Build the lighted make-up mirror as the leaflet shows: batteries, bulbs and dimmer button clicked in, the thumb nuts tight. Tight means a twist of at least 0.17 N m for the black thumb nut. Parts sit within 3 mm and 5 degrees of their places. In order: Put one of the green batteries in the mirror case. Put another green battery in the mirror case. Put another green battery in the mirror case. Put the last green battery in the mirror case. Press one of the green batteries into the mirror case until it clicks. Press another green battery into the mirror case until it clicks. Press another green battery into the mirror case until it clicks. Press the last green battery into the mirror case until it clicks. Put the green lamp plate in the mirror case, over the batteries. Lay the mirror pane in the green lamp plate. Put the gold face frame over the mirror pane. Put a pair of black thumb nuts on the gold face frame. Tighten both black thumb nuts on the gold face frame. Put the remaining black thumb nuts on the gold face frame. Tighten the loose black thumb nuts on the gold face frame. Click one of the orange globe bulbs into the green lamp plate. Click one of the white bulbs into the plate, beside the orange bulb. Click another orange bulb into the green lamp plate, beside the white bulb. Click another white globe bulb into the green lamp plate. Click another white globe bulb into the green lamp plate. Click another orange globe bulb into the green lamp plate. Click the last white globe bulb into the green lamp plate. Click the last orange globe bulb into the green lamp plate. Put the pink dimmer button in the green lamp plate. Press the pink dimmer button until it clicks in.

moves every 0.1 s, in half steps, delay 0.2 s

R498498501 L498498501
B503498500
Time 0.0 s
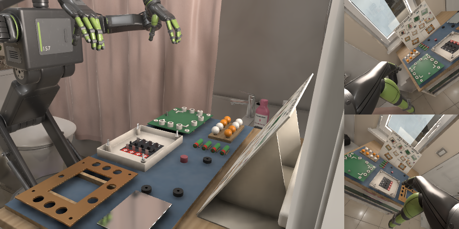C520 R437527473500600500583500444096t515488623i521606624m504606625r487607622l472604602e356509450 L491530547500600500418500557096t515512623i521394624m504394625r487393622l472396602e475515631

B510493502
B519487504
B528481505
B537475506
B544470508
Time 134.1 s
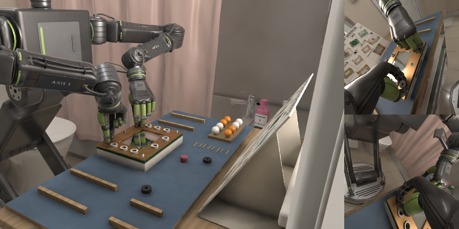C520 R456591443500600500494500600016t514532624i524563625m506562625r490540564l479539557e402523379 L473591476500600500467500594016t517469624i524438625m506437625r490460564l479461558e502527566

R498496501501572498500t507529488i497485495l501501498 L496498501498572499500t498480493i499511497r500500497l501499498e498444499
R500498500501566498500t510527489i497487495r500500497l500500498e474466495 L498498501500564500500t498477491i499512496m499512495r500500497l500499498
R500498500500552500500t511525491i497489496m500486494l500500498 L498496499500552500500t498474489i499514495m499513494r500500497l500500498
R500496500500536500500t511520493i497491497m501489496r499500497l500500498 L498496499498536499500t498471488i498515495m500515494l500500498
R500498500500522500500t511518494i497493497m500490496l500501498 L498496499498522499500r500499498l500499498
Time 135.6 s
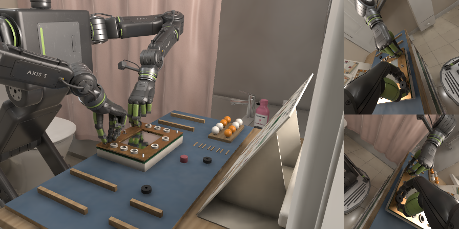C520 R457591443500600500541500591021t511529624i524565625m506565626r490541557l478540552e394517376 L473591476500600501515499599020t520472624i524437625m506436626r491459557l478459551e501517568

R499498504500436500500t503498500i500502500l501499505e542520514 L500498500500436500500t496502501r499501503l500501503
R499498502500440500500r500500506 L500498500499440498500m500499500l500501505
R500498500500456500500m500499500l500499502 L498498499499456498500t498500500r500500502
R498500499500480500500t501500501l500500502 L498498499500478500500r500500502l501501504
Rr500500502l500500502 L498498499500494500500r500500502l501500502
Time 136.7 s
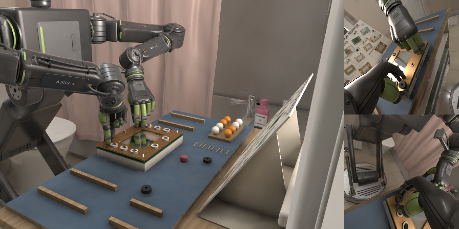C520 R457590444500600500486500599027t515526625i524568625m506567626r490540566l479539559e404523380 L473591476500600500459500591027t515474624i524432625m506431625r490460565l479461560e502527564

R498498501500502500500t502517494i499492497m500492496r500500498l501501498 Lt500501500m500499500
Rt503528489i498487495m500488494r500500497 L499498502500502500500t501494498i499501500m500502499
R498498501500506500500t502521493i498490497m500491497l501500497 L499498502500506500500t502482494i498505498m500508497r500500497l501499498
R498496501500516500500t503521493i498489497m499491497r500500497l500500498 L499498502500514500500t503471489i498511496m500514494
R496496501500534500500r500500497l500500498 L498496501500534500500t503474490r500500497l501500497
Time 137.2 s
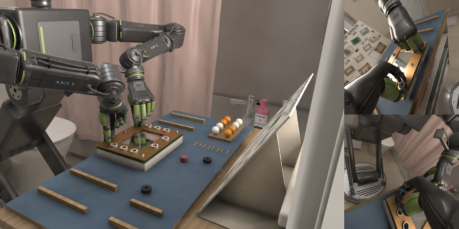C520 R457591443500600500488500599016t514532624i524564625m506562625r490540564l479540558e403523380 L473591476500600500461500592019t515470624i524438625m506434625r490460566l478461560e502526564

R498498501500560500500t505522492m500490496r500500497l500500498 L498498501500560500500t502478492i499509497m499512495r500500497l500500497
R498498499498574499500t507524491i498489496r500500497l501501498 L498498501500576500500t500481493i499508498m499511496r500500497
R498498499499570498500t508525490i498488496m500490495l500501498e467454491 L498496501500570500500r500500497l500500498e498436491
R500498500501562498500t509523491i498489496r500501497l500501498 L498496499498562499500t497479492i498510497m500511496r500500497l501499498
R500496500500548500500t511522492l500500498 L498494499498546499500t496476490i498511496m500512495l501499498
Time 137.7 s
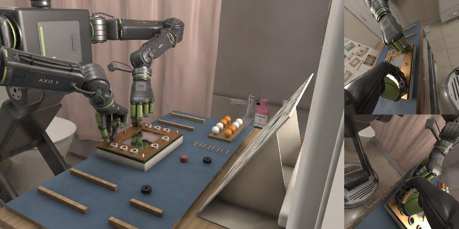C520 R456591443499600499527501596015t511532624i524563625m506562625r491540560l479540555e396521377 L473591476500600501500499600014t519466623i524439624m505437624r490460561l479460556e501520568

R498496501500534500500t512520493m499491496l500501498 L499494498498532499500t495474488i498512495m501513494r500499497l500499498
R498496501500518500500t513519494i497490497r499501499 L498494499500518500500t493475489m501512495l500500498
Rt513518494i497491497m500492497 L498494499t491476489i498511496m501511495l500499498
Rt513517494m500495498r499501499 Lt490477490i498510496r499499499
Rt513516495i497491497m500496499r500502499 L496494499498502499500t488479491i498509497m500510496l500499499
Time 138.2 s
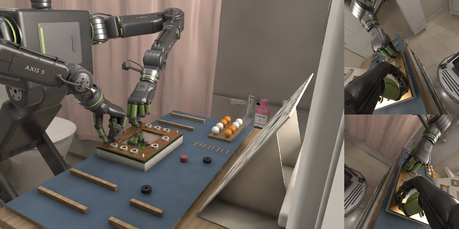C520 R457591443500600500561500579012t509534623i525562625m506560624r490541557l478541551e392513376 L473591476500600500537500593011t523465623i524440624m505438624r490459557l479459552e501512565

Rt514515496m500496499 Lt487480492i499508497m501509496r500498499
Rt513514496m500497499 Lt486482492i499507497m501508496
Rt511512497i498493498 L498496499500500500500t489485494i499506498m501507497
R495498503500492500500t504505498i499497499m500499499 L499496498500492500500t495493498i499502499m500503499r499500500
R495498503500480500500t499500500i500501500m500501500 L499496498500480500500t501500500i500499500m499500500r499501500
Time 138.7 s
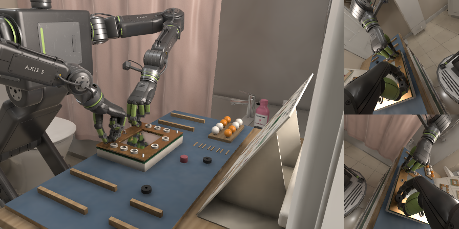C520 R457591443500600500561500579013t511533624i524563625m506559624r490543556l478542551e392512376 L473591476500600500538500593012t521466624i524440624m506438624r490457556l478458551e501512565

R495498503499464502500t500498500i500503500m500503500 L498498499500464500500t501502500i500497500m499498500e499518510
R495498503499448502500t500496500i500504500m500504500 L498498501500450500500t501503499i500495500m500495500
R497498503501438502500t503493500i500506500m500507500r500499502l500499501 L499498502501440498500t497506500i500493501m501494500r500501504l500501503
R499498502502436501500t504494500i500504500m501507500r500498506l501498505 L500498500501436498500t495506500i500495501
R499498502502438501500t504496501i500501500m501504501r500498504l500499504e538520513 L498498499500436500500t495504501m501498501r500501507l501502506
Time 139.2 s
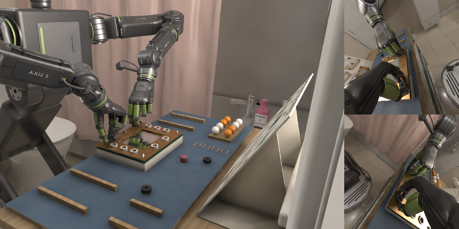C520 R457591443500600499540501592019t510531624i524567625m506563625r490543556l478542551e394516377 L473591476500600500513500599018t522469624i524437624m505435625r489458556l478458551e501516567

R499498502500442500500i500498500r500497504l500499503 L498498499500440500500t496502500i500499500
R499498502500458500500r500498504l500500502 L498498499498458499500r500501504l500500503
Ri500499500 L498500501500482500500r500500502l500500502
R498498499500496500500l500500502 L498498501500496500500t499500500r500500502
Rr500501502
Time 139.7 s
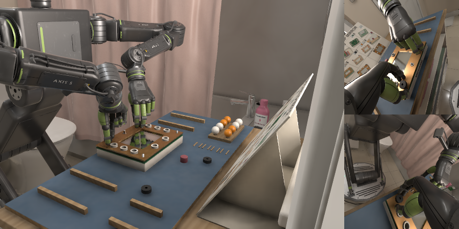C520 R457591444500600500488500599030t514524625i524569625m507569625r490539562l478540556e404522380 L473591476500600500461500592029t516475624i524432625m506431626r490460564l478460557e502525564

Rt501502500i500499500m500498500r500501502l501499502 Lm500502500l501501501
Rt501506500i500495500m500494500l501499502 Lt500497500i500504500m500506499
hold
Rt500505500i500495500m500494500 Lt500497501m500505500
R498498501500502500500t500503499i500499500m500498499 Lt500497500i500504500m500499500
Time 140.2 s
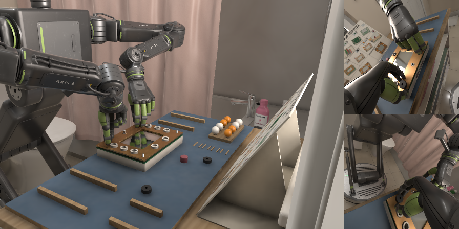C520 R457590444500600500486500599025t515527625i524567625m507567626r490540566l479539559e404522380 L473591476500600500460500592027t515474624i524432625m506433625r490460566l479461559e502526564

Rt501515495i499493498m499493497r500500498l500501498 L498500501500502500500t500496500m500499500
Rt503527490i498488496m499488494r500500497 Lt500495499i500501500m500504499
R498498501501508498500t503530487i498486495m499486493l501500497 L498498501500508500500t501488497i499504499m500508498r500500498l500499498
R498498501501518498500t504531487i498485495m499485493r500500497l501500498 L498498501500516500500t501485495i499506498m500510497r500500497l501500497
R498498501498538499500r500500497l501500498 L498498501500538500500t502482494i499508497m500510496l501500497
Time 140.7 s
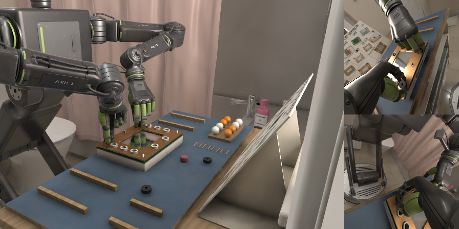C520 R457591443500600500487500599017t515531624i524563625m506563625r490540564l479540558e404522380 L473591476500600500460500592020t515471624i524437625m506435625r490460566l479461559e502526564

R498498501498562499500r500500497l500500498e462472487 L498498501502564501500t502480493i499508497m499511495r500500497l501499497e497460520
R498498501500574500500t504528488i497487495m500486494r500500497l500500498 L496498501500574500500t500480493i498508497m499512495r500500497l501500498e496438505
R500496500500568500500t506525490i497489496m501488495r500500497l500500498 L496496501498568499500l500500498
R500496500500558500500t509521493i497492497m501490496l500501498 L498496499498558499500t497482494r500499497l500500498
R502496501501546498500t511518494i497493497m500490496r500501498l500501498 L498496499499544502500t496479492i499509497m501512495l500500498
